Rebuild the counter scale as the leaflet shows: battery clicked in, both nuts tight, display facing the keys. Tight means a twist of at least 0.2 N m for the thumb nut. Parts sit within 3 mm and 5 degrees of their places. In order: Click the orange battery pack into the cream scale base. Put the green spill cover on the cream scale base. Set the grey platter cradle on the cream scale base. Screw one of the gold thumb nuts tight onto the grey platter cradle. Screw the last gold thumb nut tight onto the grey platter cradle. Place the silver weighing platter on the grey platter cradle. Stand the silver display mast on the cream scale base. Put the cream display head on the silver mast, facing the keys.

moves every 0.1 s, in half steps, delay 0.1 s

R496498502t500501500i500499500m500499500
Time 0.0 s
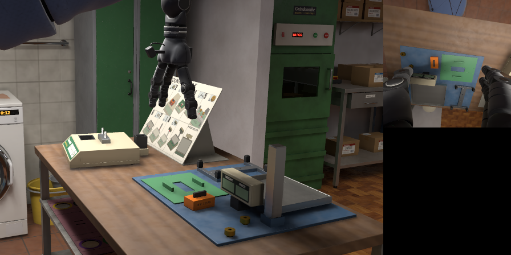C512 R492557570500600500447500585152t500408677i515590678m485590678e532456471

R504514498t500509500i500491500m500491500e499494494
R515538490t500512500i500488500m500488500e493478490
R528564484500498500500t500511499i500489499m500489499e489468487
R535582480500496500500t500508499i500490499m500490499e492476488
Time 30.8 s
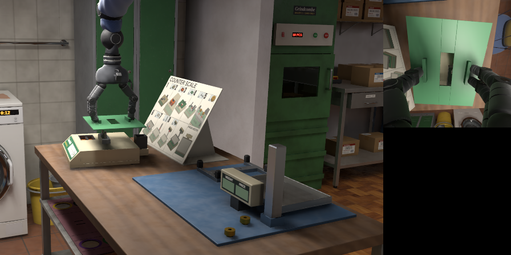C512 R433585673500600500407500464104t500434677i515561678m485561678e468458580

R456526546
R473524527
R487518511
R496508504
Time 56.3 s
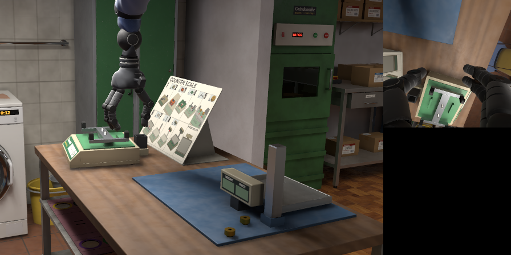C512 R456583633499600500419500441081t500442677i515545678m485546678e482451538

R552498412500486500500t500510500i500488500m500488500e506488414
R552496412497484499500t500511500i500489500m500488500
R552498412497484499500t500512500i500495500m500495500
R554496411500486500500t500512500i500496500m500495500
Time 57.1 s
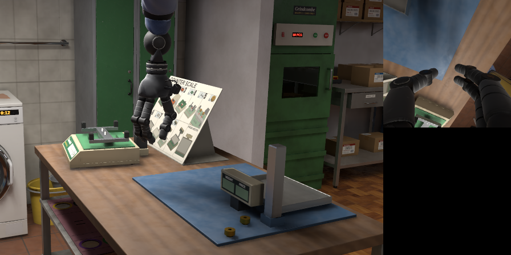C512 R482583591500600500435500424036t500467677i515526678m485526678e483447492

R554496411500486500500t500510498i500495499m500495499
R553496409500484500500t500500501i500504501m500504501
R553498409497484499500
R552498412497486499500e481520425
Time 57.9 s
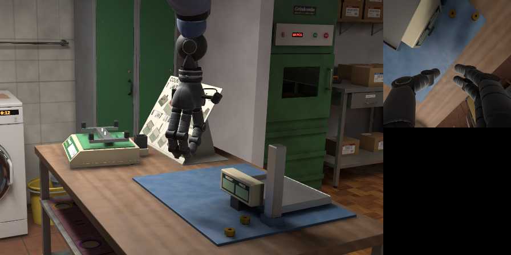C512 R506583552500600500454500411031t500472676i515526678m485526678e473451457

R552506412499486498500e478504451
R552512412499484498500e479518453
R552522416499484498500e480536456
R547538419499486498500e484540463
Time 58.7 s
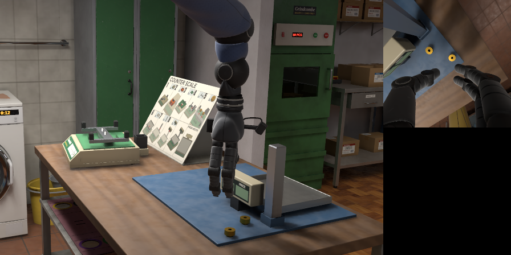C512 R526599519499600500474500403032t500472676i515526678m485526678e467461444

R503552492499498498500e504544509
R498532496
R498514501
R496506502501500497500
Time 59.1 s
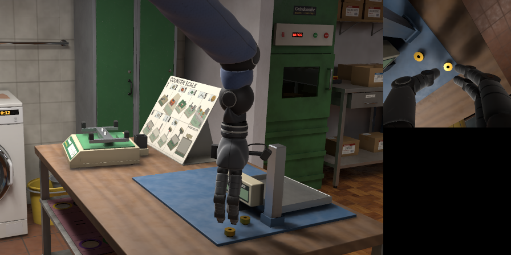C512 R528609517500600499476499403032t500472676i515526678m485526678e468467445

R496500502
hold
hold
hold
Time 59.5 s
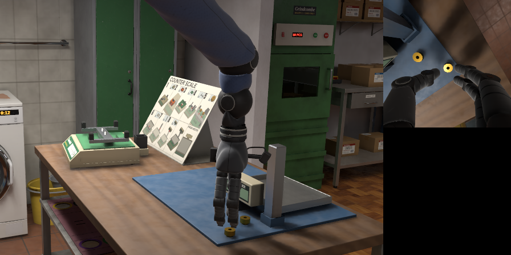C512 R528610517501600500476500403032t500472676i515526678m485526678e468467444

hold
hold
hold
R496496502
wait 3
R498498501
R500502500501498497500
R502504499
R500506500
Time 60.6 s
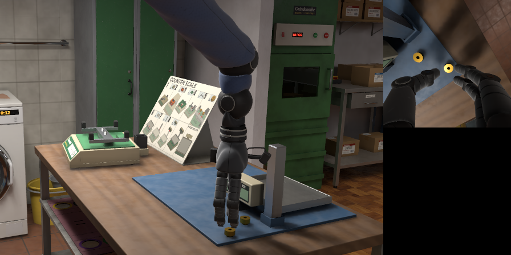C512 R528611517501600500477500403032t500472676i515526678m485526678e468468444

R499506503
R498506501
R498506501
R496506500
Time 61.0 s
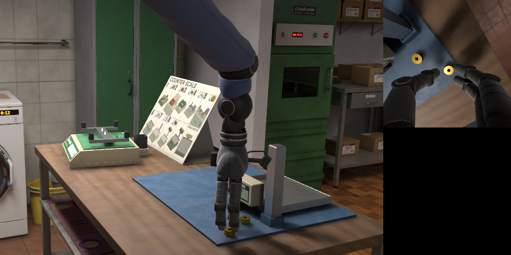C512 R529613517501600500477501403032t500472676i515526678m485526678e468469445

R496506500
R497506499
R498506501
R498506501
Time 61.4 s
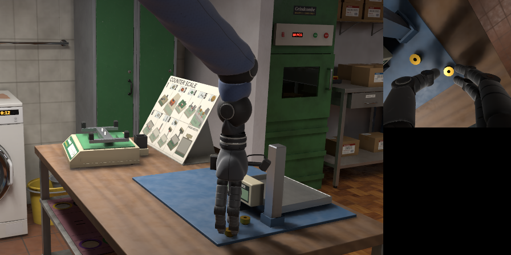C512 R529615517501600500477501403032t500472676i515526678m485526678e468470446

R496506502
R496506502
R496506502
R498506501
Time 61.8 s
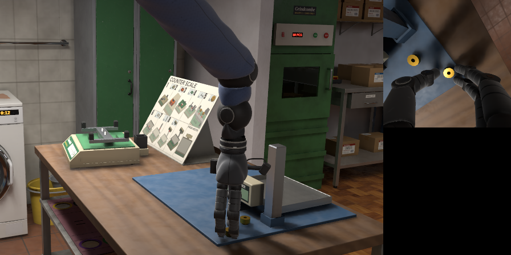C512 R529617517501600500477501403032t500472676i515526678m485526678e469471446

R497504499
R496496502
hold
R498496501
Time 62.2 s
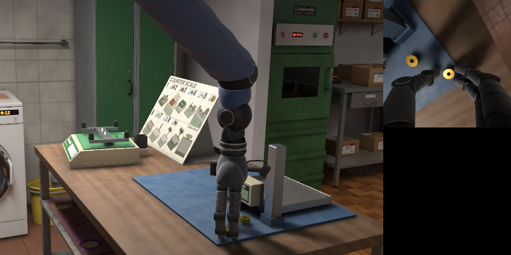C512 R529618517501600500477501403032t500472676i515526678m485526678e469471447

R497496499
hold
hold
Rt500503500i500496500m500497500
R498498501t500504500i500495500m500496500
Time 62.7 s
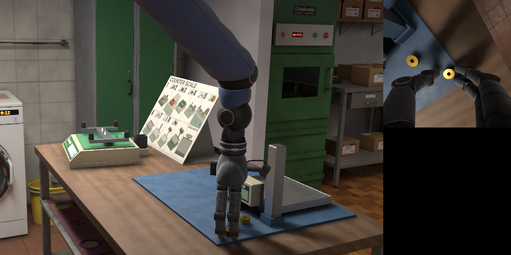C512 R529618517502600500477501403030t500473676i515525678m485526678e469471446

Rt500504500m500495500
Rt500504500i500495500m500496500
R496496500t500504500i500495500m500496500
Rt500504500i500495500m500496500
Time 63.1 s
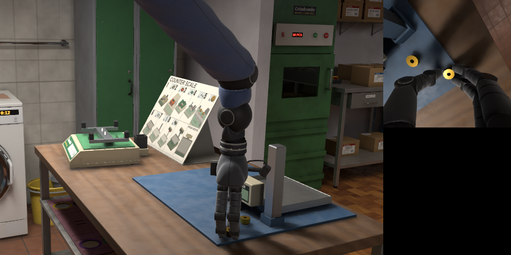C512 R529618517501600500477501403019t500478676i515519678m485520678e469471447

Rt500504500i500495500m500496500
Rt500499500i500499500m500496500
Rm500496500
Rt500505498i500496498m500497499
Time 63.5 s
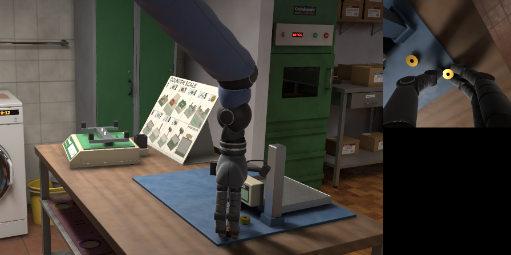C512 R529618517502600500477501403016t500478677i515517678m485517678e468471446

R498492501t500514495i500490496m500493497
R496468502t500516494i500489496m500492496
R495438503500498500500t500516494i500487496m500489496
R486412512500488500500t500516493i500486495m500488495
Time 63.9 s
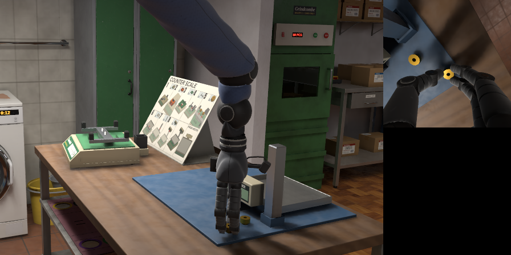C512 R528612517502600500478501402012t500482676i515516678m485516678e467469444

R472404525500474500500t500517493i500485494m500487495
R455418549500466500500t500519492i500483493m500485494
R439444566498462501500t500521490i500482492m500483493e510474515
R429468578498460501500e517480530
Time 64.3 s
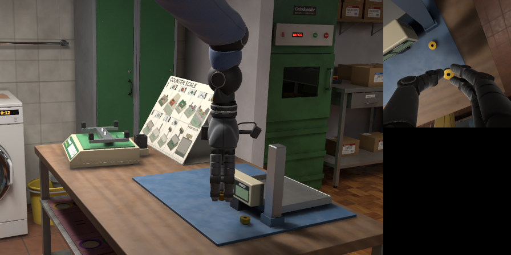C512 R522597524502600501497501400011t500482675i515516678m485516677e465463441

R425484582499462503500e520490537
R422492581499462503500e521496539
R423492579500462500500e521498543
R421492579500460500500e523496547
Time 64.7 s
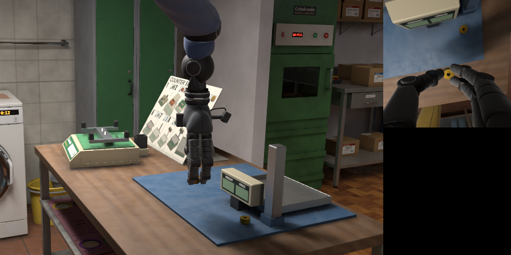C512 R504594543502600501529500404011t500483675i515516678m485516677e471460450

R422490581500462500500e525496555
R425490582501462502500
R425492582499462503500
R427492583498462501500
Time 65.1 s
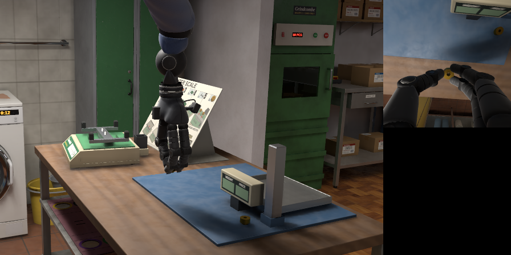C512 R488592560502600501555500417011t500483675i515516678m485516677e476459463

R429492587500462500500e526496579
R430490588501460502500e524492584
R434490588501460502500e521496588
R435492590500462500500e519500593
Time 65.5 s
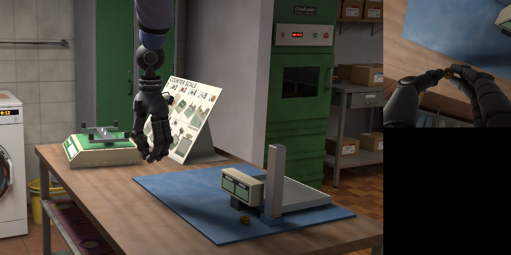C512 R475591577502600501575499433011t500483675i515516678m485516677e481457477

R437492589500462500500e517500592
R439490593501462502500e512498601
R442492594501462502500e508498606
R444494595500462500500
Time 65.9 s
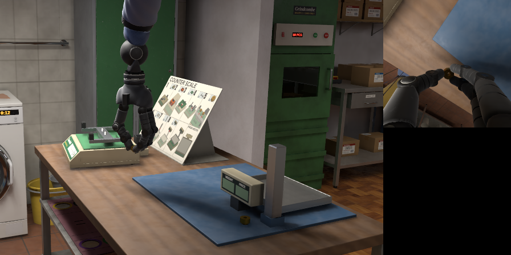C512 R461590599501600501592499460011t500483675i515516678m485516677e485456505

R447492596500462500500
R448490597500462500500
R451490598500462500500
R453492599500462500500e487494605
